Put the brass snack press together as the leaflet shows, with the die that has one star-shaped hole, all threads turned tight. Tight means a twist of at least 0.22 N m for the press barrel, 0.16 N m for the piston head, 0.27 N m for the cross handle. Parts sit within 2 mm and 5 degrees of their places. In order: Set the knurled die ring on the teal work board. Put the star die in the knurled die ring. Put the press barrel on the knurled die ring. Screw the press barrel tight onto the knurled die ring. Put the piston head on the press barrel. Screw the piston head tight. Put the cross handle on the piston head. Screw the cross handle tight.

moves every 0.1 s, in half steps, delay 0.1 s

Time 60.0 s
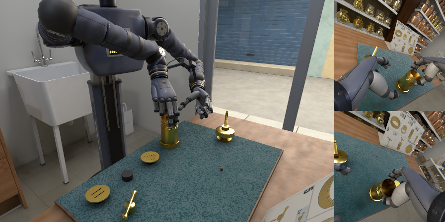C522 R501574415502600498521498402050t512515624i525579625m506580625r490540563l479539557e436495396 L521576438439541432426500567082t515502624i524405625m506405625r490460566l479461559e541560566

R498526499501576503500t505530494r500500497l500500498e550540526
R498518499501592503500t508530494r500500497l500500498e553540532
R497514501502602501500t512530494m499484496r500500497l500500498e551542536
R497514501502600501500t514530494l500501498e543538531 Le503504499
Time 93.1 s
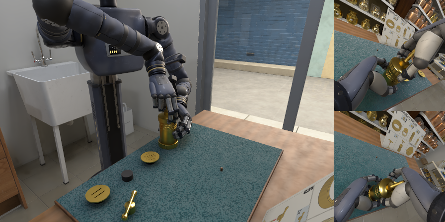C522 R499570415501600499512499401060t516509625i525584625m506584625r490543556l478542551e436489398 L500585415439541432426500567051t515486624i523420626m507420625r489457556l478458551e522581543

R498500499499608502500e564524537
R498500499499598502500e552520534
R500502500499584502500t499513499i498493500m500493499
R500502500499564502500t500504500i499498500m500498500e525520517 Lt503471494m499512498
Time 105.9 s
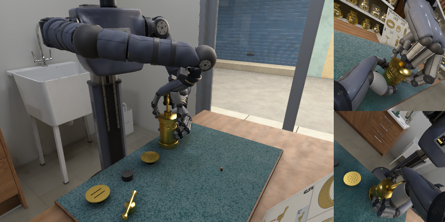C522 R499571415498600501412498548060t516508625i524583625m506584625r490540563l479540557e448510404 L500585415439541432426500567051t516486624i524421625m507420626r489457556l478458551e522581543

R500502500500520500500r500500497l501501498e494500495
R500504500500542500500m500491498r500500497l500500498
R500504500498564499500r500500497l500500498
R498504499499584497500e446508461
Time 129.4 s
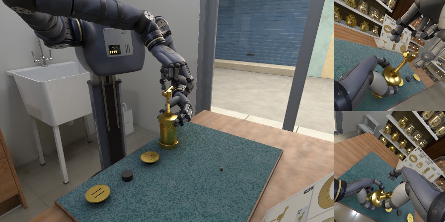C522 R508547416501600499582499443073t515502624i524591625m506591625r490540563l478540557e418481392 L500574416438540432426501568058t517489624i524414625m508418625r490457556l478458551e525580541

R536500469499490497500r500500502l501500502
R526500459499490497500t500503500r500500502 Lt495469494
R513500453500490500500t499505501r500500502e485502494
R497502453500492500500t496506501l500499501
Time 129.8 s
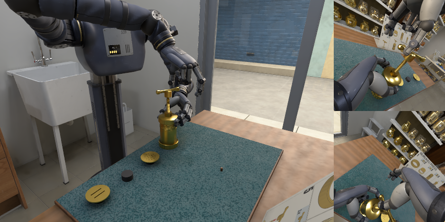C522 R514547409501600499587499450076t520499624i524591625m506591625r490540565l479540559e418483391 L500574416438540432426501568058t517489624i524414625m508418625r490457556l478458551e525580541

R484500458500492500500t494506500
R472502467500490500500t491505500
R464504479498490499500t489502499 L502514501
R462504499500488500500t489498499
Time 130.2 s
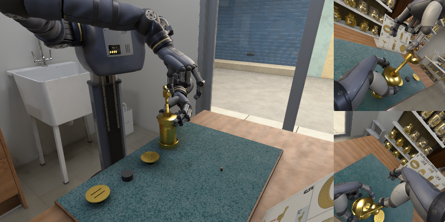C522 R509547403502600499589498455067t517509625i524591625m506591625r490540566l478539560e410485389 L500574416438540432427501568058t517489624i524414625m508418625r490457556l478458551e525580541

R465502516500488500500t492495499
R471502526500490500500t495493499
R481502537501490503500t498492500
R494502542501490503500t500491500
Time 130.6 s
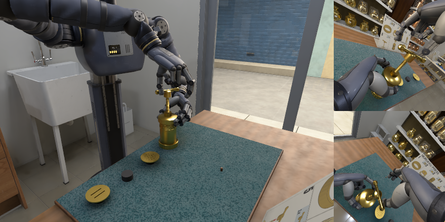C522 R503547409502600499593498462067t510509624i524591625m506591625r490540566l478539560e406485388 L500574416438540432427501568058t517489624i524415625m508418625r490457556l478458551e525579541

R508500545500490500500t502490500e520490506
R520500540500490500500t504491500e529488508
R534500531500490500500t506493500 Lt494470494
R542500519502492501500t507497500
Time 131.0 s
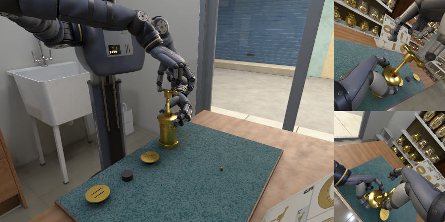C522 R507547417501600499595498470078t508498624i524591625m506591625r490540566l478539560e411483390 L500574416438540432427501568058t517489624i524414625m508418625r490457556l478458551e525579541

R545502505503492499500t509500500
R541500490501492498500t508504500
R534500477500490500500t506506501
R525500465500490500500t503507501
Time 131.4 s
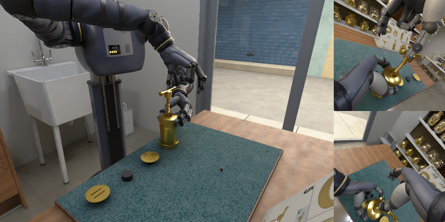C522 R515547416501600500597499477080t518496624i524591625m506591625r490540566l478539560e417485391 L500574416438540432426501568058t516489624i524414625m508418625r490457556l478458551e525579541

R512502459500492500500t500508501
R497502458499492497500t497509501
R482502461499490497500t495508500
R469502468500490500500t493505500e460500491
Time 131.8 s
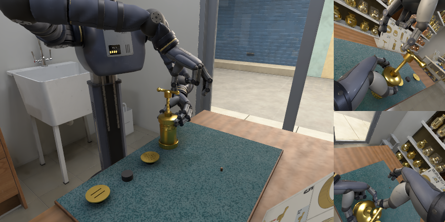C522 R515547408502600500599498483071t522505625i524591625m506591625r490540566l478539560e414488389 L500574416438540432426501568058t516489624i524414625m508418625r490457556l478458551e525580541

R460502482500490500500t491501500
R456502498500490500500t492498500
R458502512499490502500t493495500
R465502525499490502500t495492499
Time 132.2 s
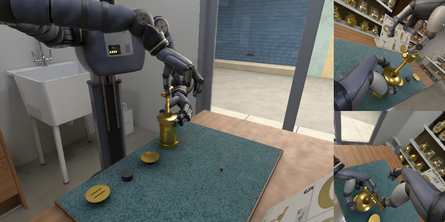C522 R507547408502600500600498490065t513511625i524591625m506591625r490540566l478539560e405488388 L500574416438540432427501568058t516489624i524414625m508418625r490457556l478458551e525580541

R475502536500490500500t498491499
R488502541502490501500t501490499
R502502544501490503500t503490500
R516502542502490501500t505493500
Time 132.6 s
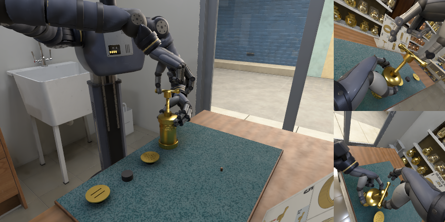C522 R504547416501600500600499498074t509502624i524591625m506591625r490540566l478539560e405487388 L500574416438540432427501568058t516489624i524414625m508418625r490457556l478458551e525579541

R531502536500492500500t507496500
R538502522500492500500t508499501e543496509
R543500509500490500500t508501501e540496509
R542500492500490500500t506504501
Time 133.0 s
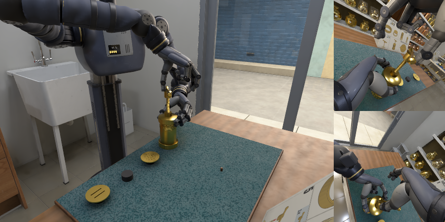C522 R511547421501600500600499505081t515495624i524591625m506591625r490540566l478539560e413487389 L500574416438540432426501568058t516489624i524414625m508418625r490457556l478458551e525579541

R538500479501492498500t504507501
R527500469501492498500t501509501
R515502463500490500500t498510501
R507502465500492500500t496510501
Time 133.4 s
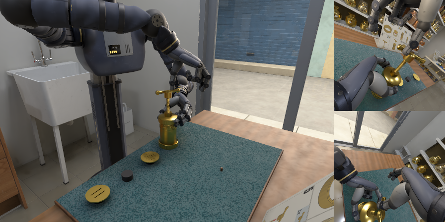C522 R517547416501600500599499512076t522500624i524591625m506591625r490540566l478539560e416490389 L500574416438540432426501568058t516489624i524414625m508418625r490457556l478458551e525580541

R500502478t493508500
Rt492504500
Rt492501500
R500502496t492499500
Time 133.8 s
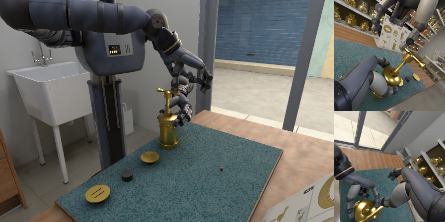C522 R517547414501600501599499514068t518508625i524591625m506591625r490540566l478539560e416491389 L500574416438540432426501568058t516489624i524414625m508418625r490457556l478458551e525580541

R495502488500498500500t493498499
R483502476500494500500t494497499
R470502471500492500500t495496499
R461502475498490499500t495495499
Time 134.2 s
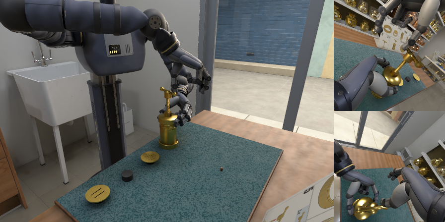C522 R514547411502600501599498517069t515507624i524591625m506591625r490540566l478539560e412493388 L500574416438540432427501568058t516489624i524414625m508418625r490457556l478458551e525580541

R457502491500490500500t495494499
R458502508500490500500t498493500e463498494
R462502521499490502500t499492500e474492498
R470502532499490502500t500491500e485496499
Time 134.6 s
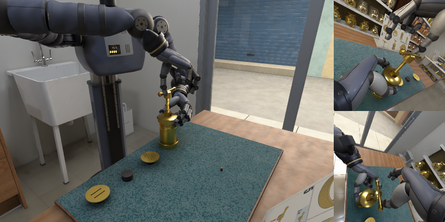C522 R506547412502600500597498524069t511507624i524591625m506591625r490540566l478539560e405493386 L500574416438540432427501568058t516489624i524414625m508418625r490457556l478458551e525579541

R482502540502490501500t502491499e496500500
R498502544502490501500t504493499e508494502
R512502542500490500500t506495500
R525500538500492500500t507498500
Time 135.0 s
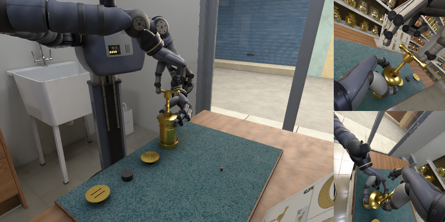C522 R504548421502600500595498532079t509497623i524591625m506591625r490540566l478539560e406492387 L500574416438540432427501568058t516489624i524414625m508418625r490457556l478458551e525580541

R535500527502492501500t508501501
R541502512502490501500t507504501
R542502497500490500500t505506501
R538500483500492500500t502508501
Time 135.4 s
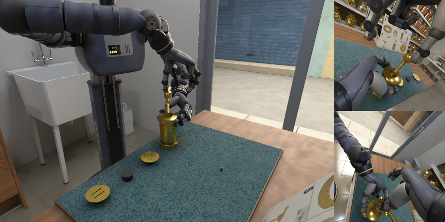C522 R512548424501600501592499539081t519495624i524591625m506591625r490540566l478539560e415494388 L500574416438540432426501568058t516489624i524414625m508418625r490457556l478458551e525580541

R529500470501492498500t499509501
R517502462501490498500t497509501
R504502457498490499500t494508501
R489502456498490499500t492505500
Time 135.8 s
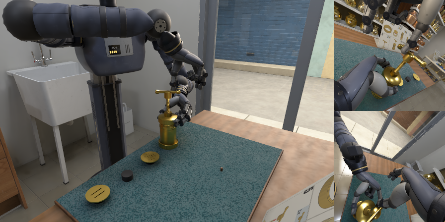C522 R516548418501600501589499545070t522506625i524591625m506591625r490540566l478539560e417498388 L500574416438540432426501568058t516489624i524414625m508418625r490457556l478458551e525580541

R475502462500490500500t491501499e471508492
R463502472500490500500t492497499
R457502487500490500500t494493499
R455502504500490500500t496490500
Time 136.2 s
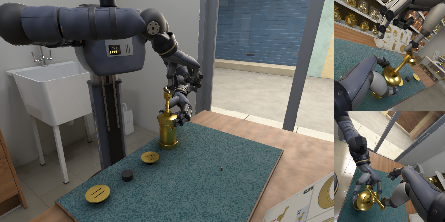C522 R509548413501600501586498551065t512511624i524591625m506591625r490540566l478539560e411500387 L500574416438540432427501568058t516489624i524414625m508418625r490457556l478458551e525579541

R460500516500490500500t499490500
R469502525499492502500t501490500
R478502525499494502500t503491499
R488502519502496501500t505493499
